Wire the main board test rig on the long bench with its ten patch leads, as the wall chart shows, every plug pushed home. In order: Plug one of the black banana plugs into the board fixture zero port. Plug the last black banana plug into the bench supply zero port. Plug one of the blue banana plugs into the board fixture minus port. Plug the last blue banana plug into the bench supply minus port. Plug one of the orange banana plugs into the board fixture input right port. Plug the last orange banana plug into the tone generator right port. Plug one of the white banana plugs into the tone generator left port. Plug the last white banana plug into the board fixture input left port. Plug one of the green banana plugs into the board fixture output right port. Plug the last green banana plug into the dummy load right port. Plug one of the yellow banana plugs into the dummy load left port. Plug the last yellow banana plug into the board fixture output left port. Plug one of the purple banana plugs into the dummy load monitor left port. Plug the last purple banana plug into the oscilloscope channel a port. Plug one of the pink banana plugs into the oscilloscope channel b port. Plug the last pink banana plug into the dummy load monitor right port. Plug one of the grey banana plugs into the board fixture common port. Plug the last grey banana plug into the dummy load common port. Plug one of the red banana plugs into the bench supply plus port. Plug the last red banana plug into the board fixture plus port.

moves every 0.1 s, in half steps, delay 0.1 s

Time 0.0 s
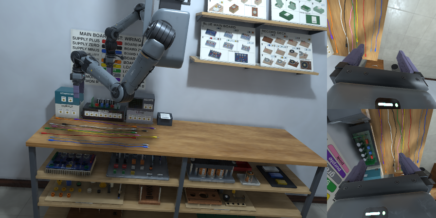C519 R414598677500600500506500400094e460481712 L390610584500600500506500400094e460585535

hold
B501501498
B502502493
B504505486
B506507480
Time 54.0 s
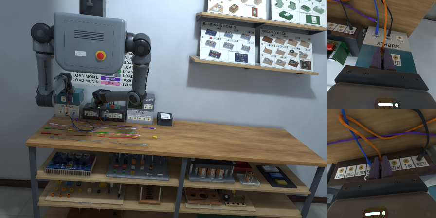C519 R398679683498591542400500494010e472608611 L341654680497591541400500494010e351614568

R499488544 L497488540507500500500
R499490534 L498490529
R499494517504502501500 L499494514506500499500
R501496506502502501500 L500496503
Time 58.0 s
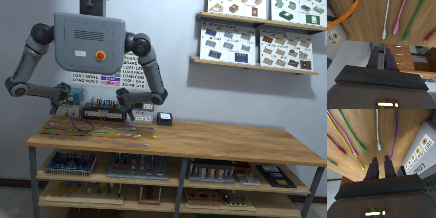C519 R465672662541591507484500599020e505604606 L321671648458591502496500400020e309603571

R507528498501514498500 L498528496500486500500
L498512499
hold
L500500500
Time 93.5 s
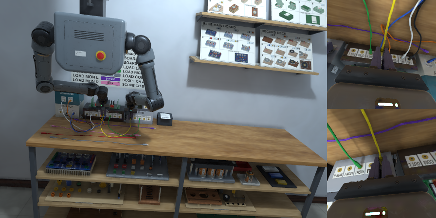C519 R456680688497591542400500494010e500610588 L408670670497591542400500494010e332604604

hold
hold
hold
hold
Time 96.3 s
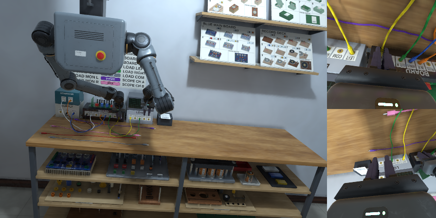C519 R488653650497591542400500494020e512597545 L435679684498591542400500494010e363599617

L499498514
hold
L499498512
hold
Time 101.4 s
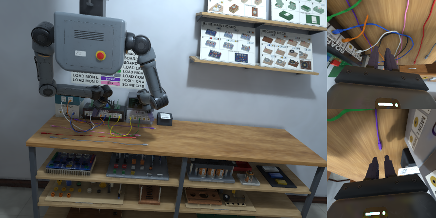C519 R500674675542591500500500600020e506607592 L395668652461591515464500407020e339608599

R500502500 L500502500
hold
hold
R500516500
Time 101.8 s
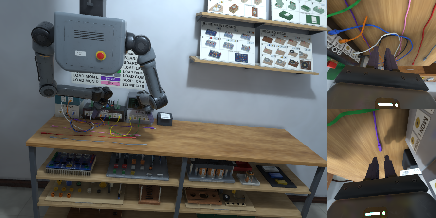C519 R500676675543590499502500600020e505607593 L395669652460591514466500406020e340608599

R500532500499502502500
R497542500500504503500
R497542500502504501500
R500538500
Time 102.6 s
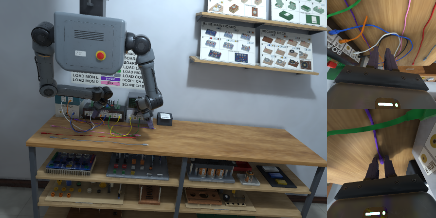C519 R500689675542591498505500600020e499609594 L395669652460591514466500406020e340608599

R500502500
R500502500500500500480
hold
hold
hold
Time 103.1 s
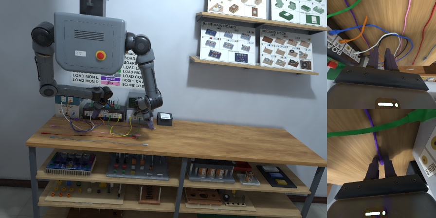C519 R500689675542591498505500600012e498609594 L395669652460591514466500406020e340608599

hold
hold
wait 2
R498480499 L500500500500496500500
R494456495500498500500 L497498498500490500500
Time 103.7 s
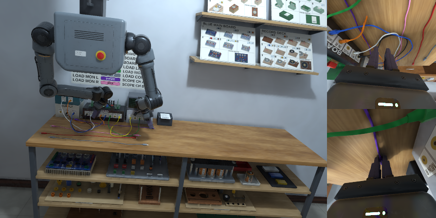C519 R500689675542591498505500600010e498609594 L395669652460591514466500406020e340608599

R489434481 L479492489500486500500
R484424462500496500500 L455486476500482500500e464502475
R481426440498494499500 L428480462500480500500
R483430424498494499500 L414476454500478500500
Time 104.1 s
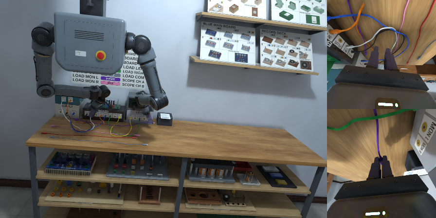C519 R497674669542591500502499600010e506607590 L388667649459591510477500403020e336608596

R485430421e561472451 L408474455500478500500
R485430421497496500500e556468457 L410474456499480502500
R486432423497494500500e557464468 L411474455499480502500
R485436428e554462476 L417476457499480502500
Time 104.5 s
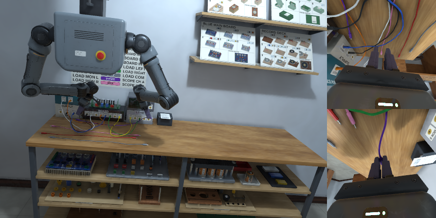C519 R493659652542591501498499600010e520601580 L368661639458591503493500400020e320606586

R489450441498498499500 L434480467499486502500
R493464460498498499500 L456484479502490501500
R497480480 L477492490
R499494494500500500500 L492498497499498502500
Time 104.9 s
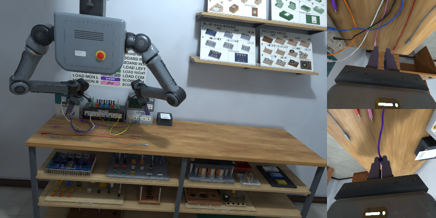C519 R491649641542591502496500600010e529594576 L355657632458591499503501400020e309602578

hold
hold
hold
B500496500
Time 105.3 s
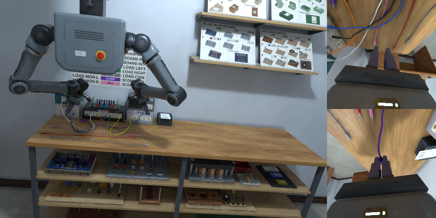C519 R491648640542591502496500600010e530593576 L355657632458591498504500400020e308602578

B500489500
B499481500
B499473500
B499466500
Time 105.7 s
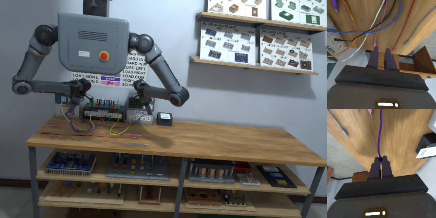C519 R496648641542591502496500600010e534593576 L361657633458591498504500400020e313602578

B499459500
B499454500
B499448500
B499443500
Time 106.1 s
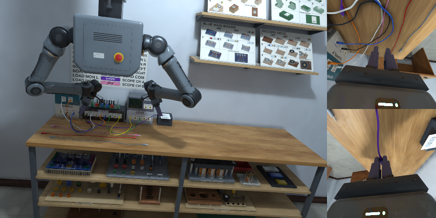C519 R515648642542591502496500600010e551593577 L380657634458591498504500400020e330602579

B498438501
B498435501
B498433500
B498432500
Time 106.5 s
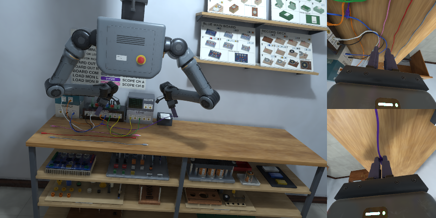C519 R543648643542591502496500600010e578593579 L407657635458591498504500400020e357602580

B498431500
B499430500
B499430500
B498432500
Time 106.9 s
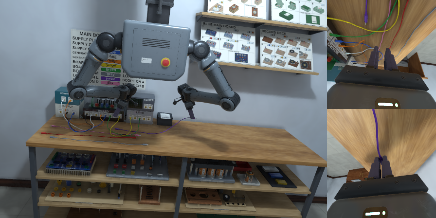C519 R574648645542591502496500600010e609593580 L438657637458591498504500400020e387602582

B498436500
B498439500
B499443500
B499448500
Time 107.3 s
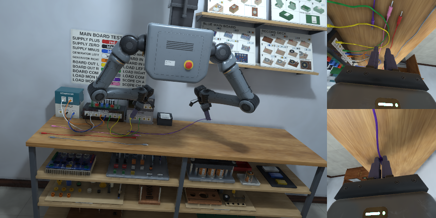C519 R602648647542591502496500600010e638593582 L466657639458591498504500400020e416602584

B499454500
B499460501
B499466501
B499473500
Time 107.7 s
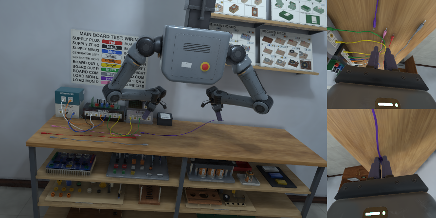C519 R622648648542591502495500600010e659593584 L486657640458591498504500400020e437602585

B499481500
B500489500
hold
hold
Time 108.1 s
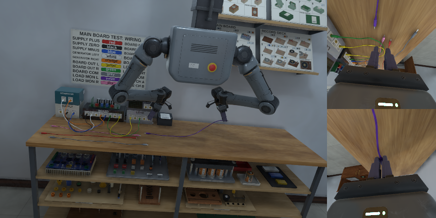C519 R629648649542591502495500600010e668593584 L494657640458591498504500400020e446602586

hold
hold
hold
hold
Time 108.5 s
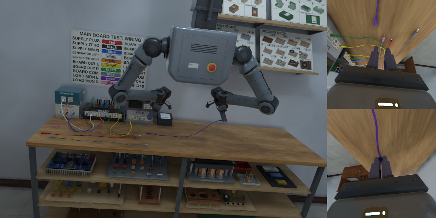C519 R629648649542591502495500600010e668593584 L493657640458591498504500400020e446602586

hold
R499496517 L501506518
R501492538 L501514541
R501488564 L500522568
R500486578 L501530584
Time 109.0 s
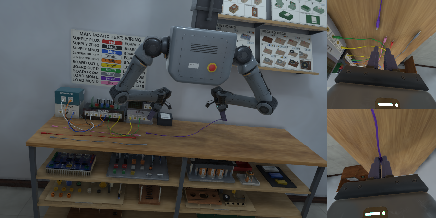C519 R629648653542591502495500600010e666595586 L493658644458591498504500400020e449603587

R501486584 L502534592
R501486587 L501536594
R501492584 L502538590
R501498574 L502540580
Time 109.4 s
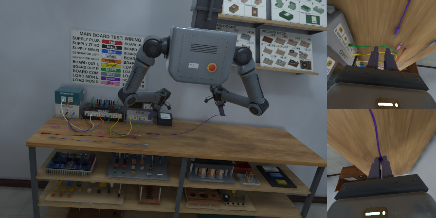C519 R629645671542591502496500600010e657600597 L494666664458591498504499400020e460607596

R499514547 L500542553
R500528520 L500540523503502500500
R500524503 L500526503
hold
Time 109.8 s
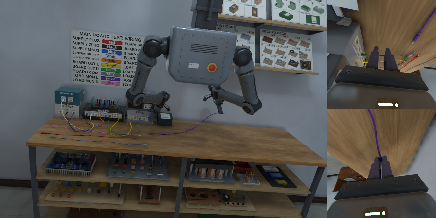C519 R629647682542591502496500600010e652603604 L494675676458591498504500400020e470608603

L499500502
hold
R498500499
hold
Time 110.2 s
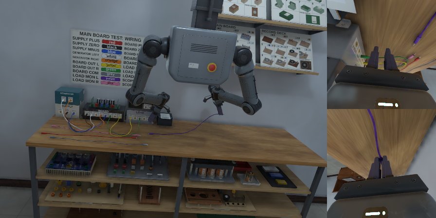C519 R629649682542591502495500600010e651603604 L494676676458591499503500400020e470608603

hold
hold
R498500499
hold
hold
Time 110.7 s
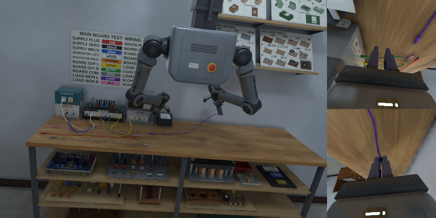C519 R629649682542591502495500600010e651603604 L494676676458591499503500400020e470608603

hold
L506506479500496500500
L513514454500492500500
L519522429498488499500
R500500500 L523526414498484499500
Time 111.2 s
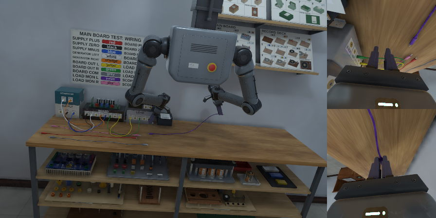C519 R629648682542591502495500600010e651603604 L495677671458591498506500400020e469608600

L524526410499482502500
L521526417499484502500
L514528445500490500500
L506532472500494500500
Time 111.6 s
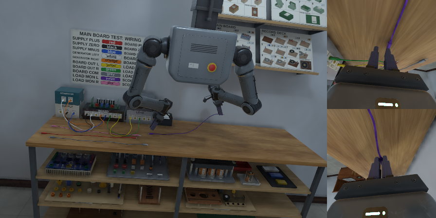C519 R629648682542591502495500600010e651603604 L500683653458591492518500402020e467610592

L503530490
L502522497
L502512501
hold
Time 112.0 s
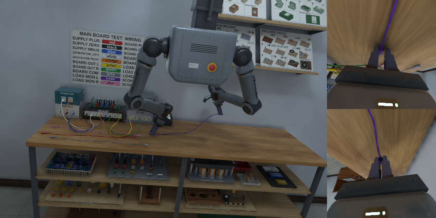C519 R629648682542591502495500600010e651603604 L501689649458590491521500402020e469611590

hold
L499502502500500500480
hold
hold
hold
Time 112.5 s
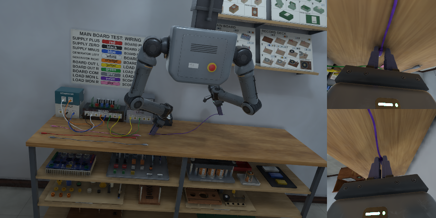C519 R629649682542591502495500600010e651603604 L501689649458590491521500402018e469611590

hold
hold
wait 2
R500500500500494500500 L501490498
R500500500500486500500 L501478498500504500500
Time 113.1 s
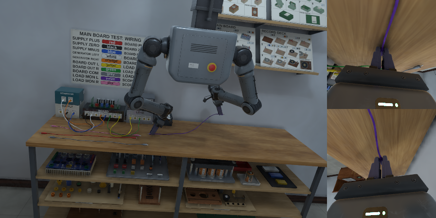C519 R629648682542591502495500600010e651603604 L501689649458590491521500402010e469611590

R500500503500478500500 L503466502500512500500
R498498503500472500500 L506460505500522500500
R492498497500470500500 L511458506500532500500
R483502489500470500500 L516460502498536499500
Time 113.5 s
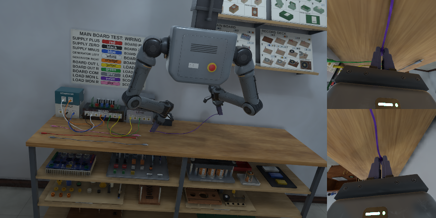C519 R629648682541591508480500598010e653603601 L502683649458591495512500401010e465609591

R472506481500468500500 L522466501498536499500
R465508473500468500500 L526470499500536500500
R464508472500468500500 L527470498500536500500
R461508472500468500500 L525470497500536500500
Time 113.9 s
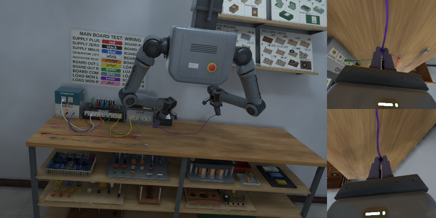C519 R623649679538591518457500590010e655602596 L506675650458591507484500401010e459607594

R459508471500468500500 L526470499500538500500
R462508471500468500500 L526472499500538500500
R461508472499468502500 L527472498500536500500
R459508471499468502500 L527470498500536500500
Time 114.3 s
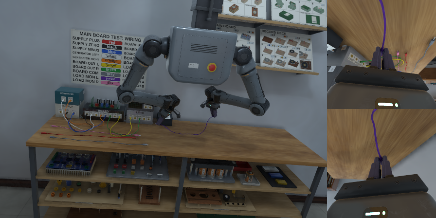C519 R615651672533590527436500577010e660599593 L512668649462591518457500410010e455604597

R459508471500468500500 L527470498498536499500
R461506472500468500500 L530472498498536499500
R461506472500468500500 L528472499500536500500
R458508470499468502500 L527470498500536500500
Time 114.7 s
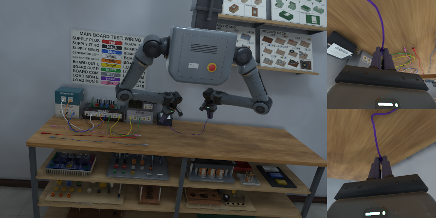C519 R606653666525591534419500559010e664596593 L518662649469591528433500425010e452602600

R459508471500468503500 L527470498500536500500
R459508468499468502500 L528470496500536500500
R460508470500468500500 L530470498500536500500e496500495
R458508470500468500500 L530470498500536500500e499502492
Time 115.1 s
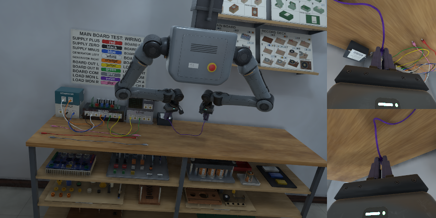C519 R597654659516591539407500537010e668593597 L524655648477591536415500447010e450600602

R460508470500468500500 L529472495498538499500e498500493
R460508470499468502500 L528472496500538500500e498500493
R462506471499468502500 L525474497500534500500e499504489
R468506473500472500500 L524476495500532500500
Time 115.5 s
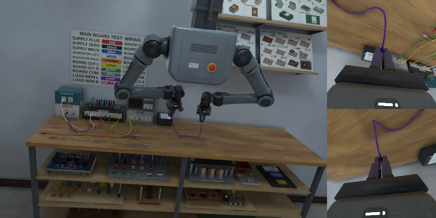C519 R588656653506591542401500513010e670588607 L531648647488591541404500473010e450601600

R479504484500478500500 L515484497500526500500
R489500494500482500500 L507492500500518500500
R496502492 L501498498500510500500
R500500497
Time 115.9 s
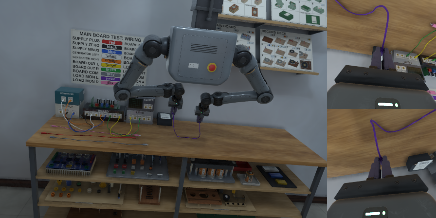C519 R583657650498590543400500495010e671585614 L534645647497591542400500493010e450601598

hold
hold
hold
B500503500
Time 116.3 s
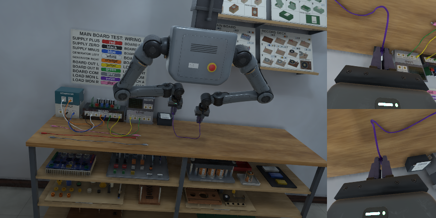C519 R583657649498590542400500495010e671585614 L534645646497591542400500494010e449601597

B500511500
B501521500
B501531500
B501539500
